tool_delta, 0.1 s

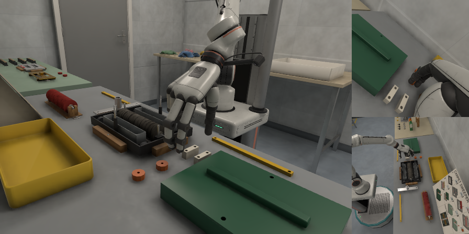R 58 270 574, -3 100 0, -66 -2 -75, 117, tips 22 -1 177, 33 136 178, 9 138 178, -14 57 94, -30 56 85. Camera 1145, 1 35 93, 100 -4 0

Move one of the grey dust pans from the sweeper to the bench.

R491496489500501487481t499510499i500488500m500488500r500500500l500500499
